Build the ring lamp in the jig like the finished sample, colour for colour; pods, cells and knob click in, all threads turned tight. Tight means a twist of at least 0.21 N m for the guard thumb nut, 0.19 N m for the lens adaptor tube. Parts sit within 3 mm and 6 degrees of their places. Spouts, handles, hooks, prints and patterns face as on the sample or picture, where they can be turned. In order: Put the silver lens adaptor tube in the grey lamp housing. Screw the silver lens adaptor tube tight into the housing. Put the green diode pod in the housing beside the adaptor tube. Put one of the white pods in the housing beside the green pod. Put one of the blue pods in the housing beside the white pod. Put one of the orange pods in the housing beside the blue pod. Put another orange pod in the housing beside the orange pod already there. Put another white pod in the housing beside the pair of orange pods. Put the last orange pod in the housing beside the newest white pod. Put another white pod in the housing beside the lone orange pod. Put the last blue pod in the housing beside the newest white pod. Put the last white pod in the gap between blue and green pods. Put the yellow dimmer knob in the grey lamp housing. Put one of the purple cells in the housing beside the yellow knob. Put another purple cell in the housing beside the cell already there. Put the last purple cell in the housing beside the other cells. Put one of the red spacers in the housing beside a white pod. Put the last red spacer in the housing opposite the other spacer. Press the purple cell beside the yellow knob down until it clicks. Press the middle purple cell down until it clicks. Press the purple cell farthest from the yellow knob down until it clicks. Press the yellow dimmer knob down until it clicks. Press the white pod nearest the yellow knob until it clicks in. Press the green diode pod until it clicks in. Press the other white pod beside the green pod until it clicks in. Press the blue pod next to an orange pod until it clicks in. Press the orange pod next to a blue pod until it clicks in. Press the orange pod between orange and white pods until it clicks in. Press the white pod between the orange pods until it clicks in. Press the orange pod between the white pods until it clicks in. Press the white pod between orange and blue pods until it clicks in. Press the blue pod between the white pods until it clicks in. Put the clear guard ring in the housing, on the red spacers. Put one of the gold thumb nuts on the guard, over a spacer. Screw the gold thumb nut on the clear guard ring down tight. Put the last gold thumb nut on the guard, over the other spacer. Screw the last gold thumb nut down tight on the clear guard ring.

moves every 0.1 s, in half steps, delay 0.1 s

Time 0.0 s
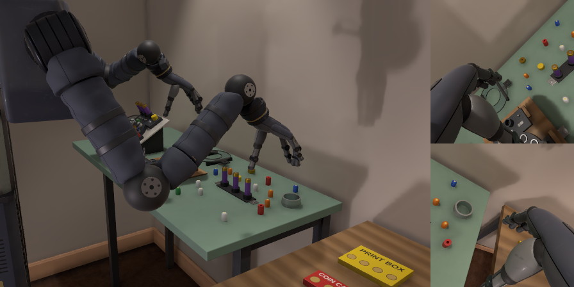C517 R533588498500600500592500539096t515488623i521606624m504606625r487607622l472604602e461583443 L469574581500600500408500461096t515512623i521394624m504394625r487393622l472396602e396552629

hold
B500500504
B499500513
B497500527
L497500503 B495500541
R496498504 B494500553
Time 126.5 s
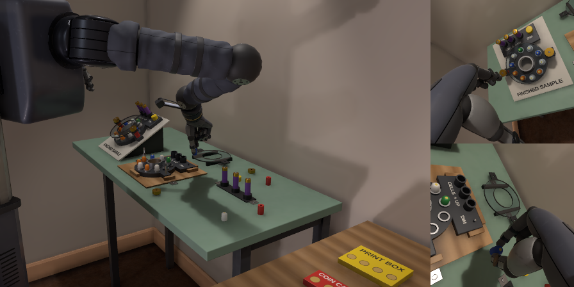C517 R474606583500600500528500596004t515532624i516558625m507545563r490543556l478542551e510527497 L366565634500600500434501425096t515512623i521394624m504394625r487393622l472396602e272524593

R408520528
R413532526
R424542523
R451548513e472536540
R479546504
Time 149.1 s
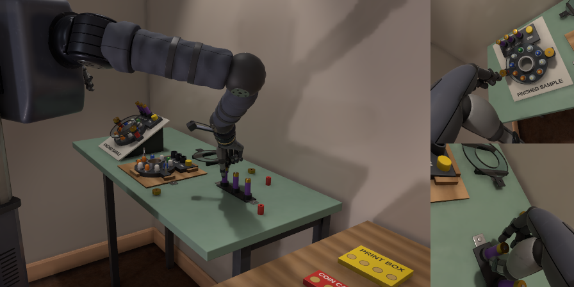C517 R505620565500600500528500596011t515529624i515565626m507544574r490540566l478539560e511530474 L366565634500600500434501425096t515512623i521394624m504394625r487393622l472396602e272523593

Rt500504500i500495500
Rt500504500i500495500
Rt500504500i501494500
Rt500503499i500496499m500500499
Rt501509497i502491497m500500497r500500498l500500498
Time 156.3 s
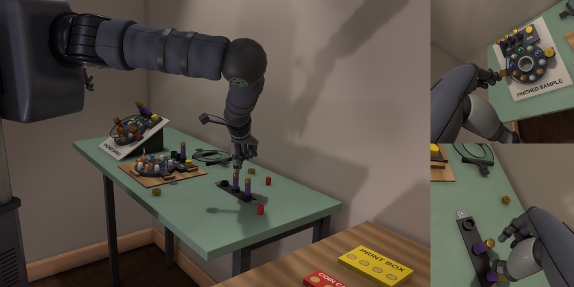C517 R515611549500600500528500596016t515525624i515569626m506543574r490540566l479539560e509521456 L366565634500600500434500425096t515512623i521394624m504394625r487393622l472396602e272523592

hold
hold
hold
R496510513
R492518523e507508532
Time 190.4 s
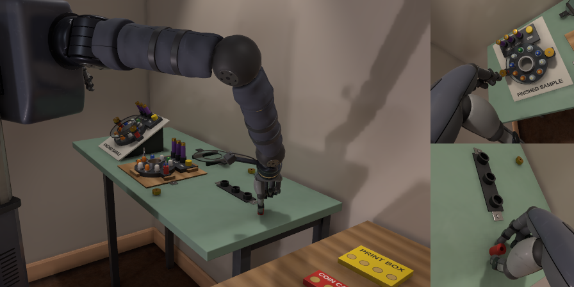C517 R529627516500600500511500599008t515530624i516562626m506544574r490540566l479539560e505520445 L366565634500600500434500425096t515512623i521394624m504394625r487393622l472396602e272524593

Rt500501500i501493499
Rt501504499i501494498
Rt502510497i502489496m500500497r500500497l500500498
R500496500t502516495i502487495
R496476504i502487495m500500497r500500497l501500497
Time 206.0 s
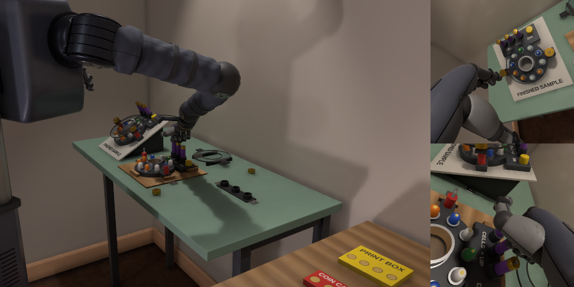C517 R461618612494598517468482593000t555591568i520542564m505540564r490538558l476537554e500540516 L366565634500600500434501425096t515512623i521394624m504394625r487393622l472396602e272523593

R507554484
R506554483m500499499
R506554483m500499498
Rm500498496
Rm500498495
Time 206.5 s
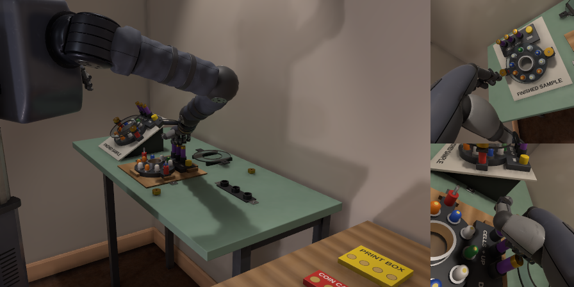C517 R461618612494598521468478592000t555591568i520542564m506541565r490538558l476537554e500542515 L365565633501600501434501425096t515512623i521394624m504394625r487393622l472396602e272523592

R506552483m499498494
R504536487m499499494
R503518491
R503500494m500500496
R501484496m501501499
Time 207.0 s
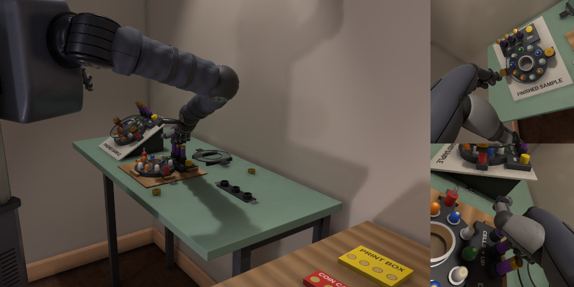C517 R461618612495598518468481593000t555591568i520542564m505539560r490538558l476537554e500540516 L366565634500600500434501425096t515512623i521394624m504394625r487393622l472396602e272524592

R499470499m501502504
R494466503500502500500m501501505
R487480513499510501500
R479494527499518501500
R472502534500522500500
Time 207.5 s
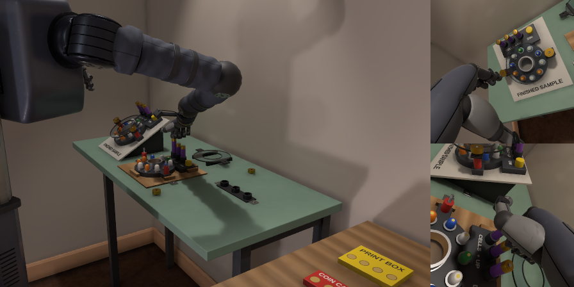C517 R459613614495599516473483595000t555591568i520542564m506541564r490538558l476537554e500541516 L366565634500600500434501425096t515512623i521394624m504394625r487393622l472396602e272523593

R475502534501522499500m499500500
R485504521501516499500
R494506506500506500500
R501508499
R501510499
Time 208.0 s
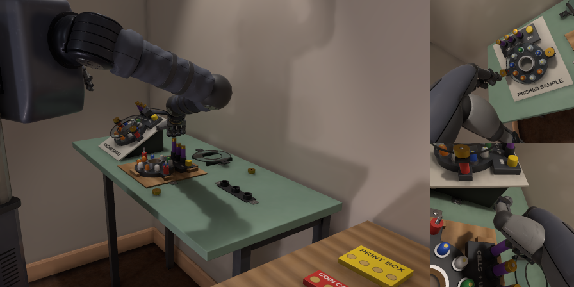C517 R455614619497599516485483597000t555591568i520542564m505541564r490538558l476537554e495547519 L366565634500600500434501425096t515512623i521394624m504394625r487393622l472396602e272523593

R499518499
R500526497e496508501
R503532494m501499500
R504538493
R506546491m501499499
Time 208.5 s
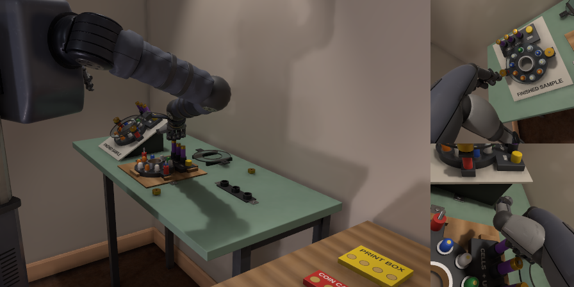C517 R455618619497598518485482597000t555591568i520542564m506540564r490538558l476537554e494549519 L366565634500600500434501425096t515512623i521394624m504394625r487393622l472396602e272524593

R507552487
R508554486m500500498
R508554486m499500498
hold
Rm498500497
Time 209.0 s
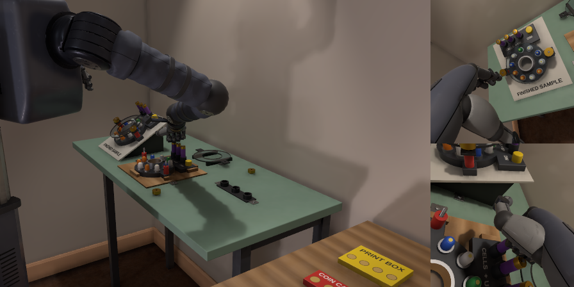C517 R455618620498598521484479596000t555591568i520542564m506540564r490538558l476537554e494551518 L365565633501600501434501425096t515512623i521394624m504394625r487393622l472396602e272524592

R507550487
R504536490
R501518493m500498498
R500500497m502498499
R503486494m503498500
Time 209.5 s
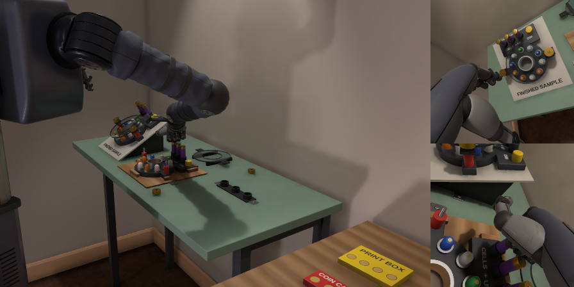C517 R455618619498598519485481597000t555591568i520542564m504540563r490538558l476537554e494550519 L366565634500600500434501425096t515512623i521394624m504394625r487393622l472396602e272524593

R521482470m503499501
R539488443m501500501e536480449
R548496429m499501501e541480436
R550500429e536482432
R550502432e532482430
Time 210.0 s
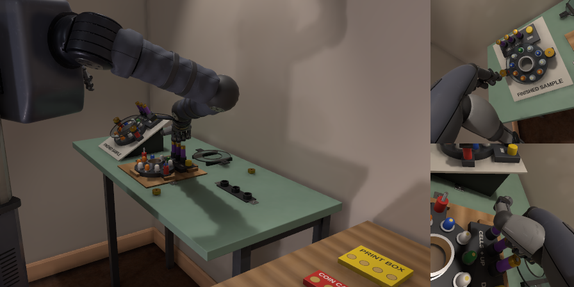C517 R463616607498599517485483597000t555591568i520542564m506539564r490538558l476537554e502545506 L366565634500600500434501425096t515512623i521394624m504394625r487393622l472396602e272524593

R545504437m499501500e526482436
R527524459e511500463
R508544483e494520492
R500556497e486530506
R500552503e484528507
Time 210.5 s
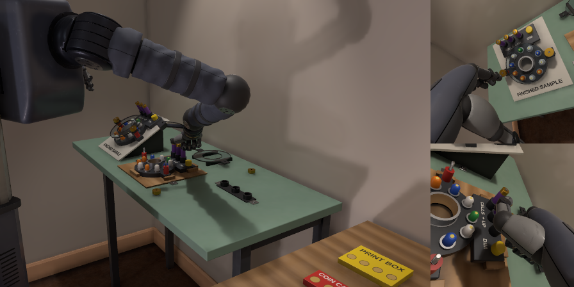C517 R471622596497599517485483597000t555591568i520542564m505540564r490538558l476537554e504547497 L366565634500600500434501425096t515512623i521394624m504394625r487393622l472396602e272523592

R499536501e489520506
R500516500
R500508500
R500510500
R501520496
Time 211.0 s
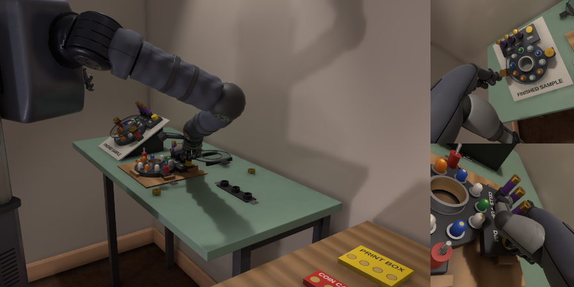C517 R471629596497599517485483597000t555591568i520542564m505540564r490538558l476537554e502550499 L366565634500600500434501425096t515512623i521394624m504394625r487393622l472396602e272523592

R504530493
R506544486
R507558482m501500501
R507560482
hold
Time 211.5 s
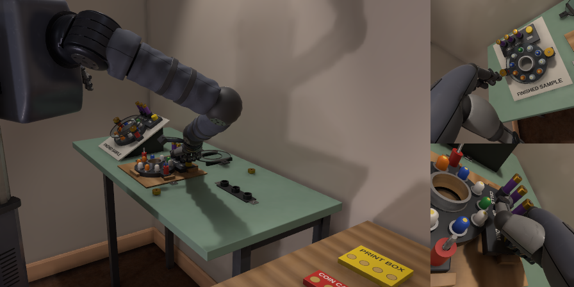C517 R471630597498598522484478596000t555591568i520542564m506541564r490538558l476537554e501553497 L365565633501600501434501425096t515512623i521394624m504394625r487393622l472396602e272523592

Rm500499500
hold
R507556484m499499499
R504538490m499499498
R503518494m499499498
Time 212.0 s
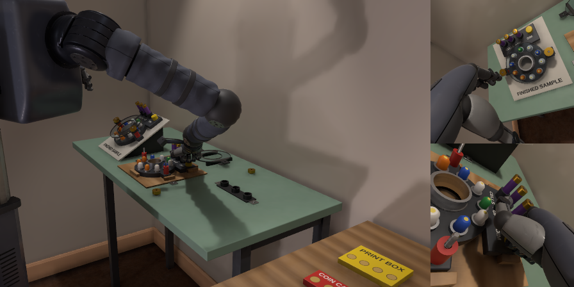C517 R471630597498598522484478596000t555591568i520542564m505540565r490538558l476537554e501553497 L365565633501600501434501425096t515512623i521394624m504394625r487393622l472396602e272523592

R500500497m499499497
R494484497
R467476493m500500498
R436478485m501501500
R422488482m501501502
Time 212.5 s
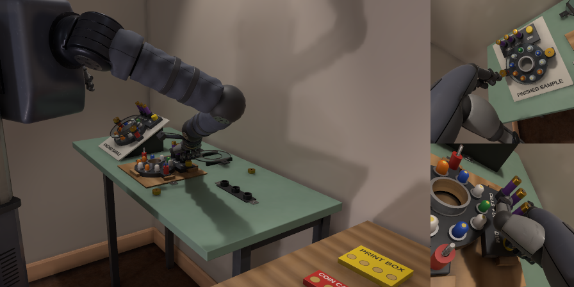C517 R466627595497599517485483597000t555591568i520542564m504539562r490538558l476537554e501552496 L366565634500600500434500425096t515512623i521394624m504394625r487393622l472396602e272524593

R429496484e483528497
R456504490e489518500
R486508497e494510503
R499510499e499504501
R501510499
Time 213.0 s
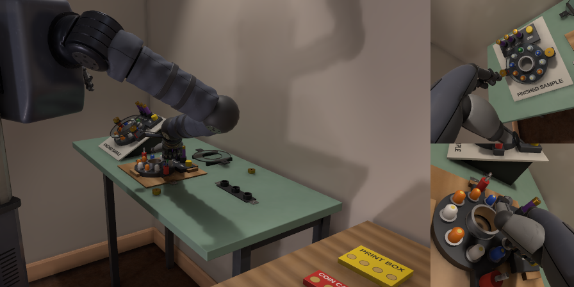C517 R454627593497599517485483597000t555591568i520542564m505540564r490538558l476537554e499557496 L366565634500600500434500425096t515512623i521394624m504394625r487393622l472396602e272524593

R503518497
R503528494
R506542489
R507556484m500500501
R507558484
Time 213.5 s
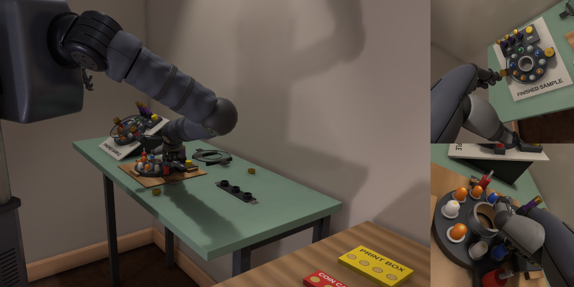C517 R454628593497598520484480597000t555591568i520542564m505540563r490538558l476537554e498559495 L365565633501600501434501425096t515512623i521394624m504394625r487393622l472396602e272523593

Rm500501502
hold
hold
R504536493m500500501
R503516497m500499500
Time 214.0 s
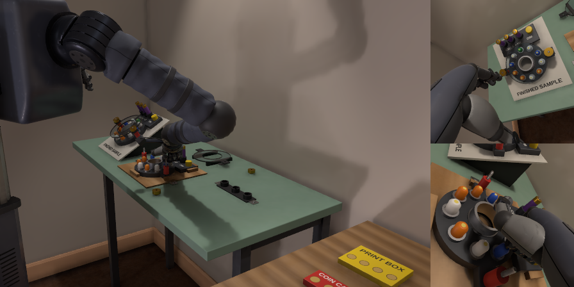C517 R454629593498598522484478596000t555591568i520542564m505541565r490538558l476537554e498560494 L365565633501600501434501425096t515512623i521394624m504394625r487393622l472396602e272524593

R500500503
R499486504493502501500m501498498
R493484513496514501500m501499498
R487488521499526501500m500500499
R486496526500530500500
